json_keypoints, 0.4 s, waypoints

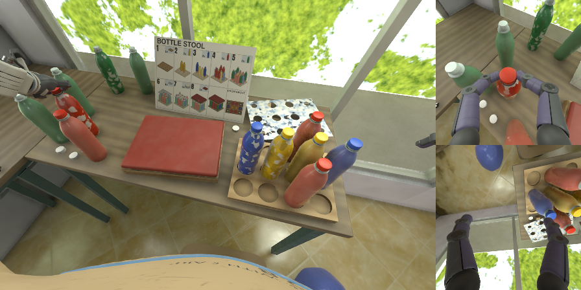R 331 -403 1128, 14 -5 -99, 29 96 0, 126, tips 0 -74 146, 0 74 147. L 506 619 1022, 63 44 -64, 58 -82 0, 24, tips 0 20 145, 0 -21 146. Base. Head 9 53. Camera 92 13 1389, 59 9 -80, 16 -99 0
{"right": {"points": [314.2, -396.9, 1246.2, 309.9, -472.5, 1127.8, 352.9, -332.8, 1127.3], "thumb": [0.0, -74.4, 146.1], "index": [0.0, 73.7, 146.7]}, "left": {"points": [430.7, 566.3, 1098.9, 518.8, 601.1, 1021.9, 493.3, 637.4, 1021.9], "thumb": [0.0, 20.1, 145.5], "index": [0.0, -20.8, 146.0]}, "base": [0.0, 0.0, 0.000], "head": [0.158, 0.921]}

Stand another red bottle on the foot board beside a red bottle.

{"right": {"points": [314.2, -397.2, 1246.1, 309.9, -472.6, 1127.6, 353.0, -333.0, 1127.4], "index": [0.0, 73.6, 146.8]}, "left": {"points": [430.8, 564.0, 1099.2, 514.7, 604.8, 1022.2, 497.5, 629.1, 1022.2], "thumb": [0.0, 7.2, 140.5], "index": [0.0, -0.1, 138.1]}, "base": [-0.1, 0.0, 0.001]}
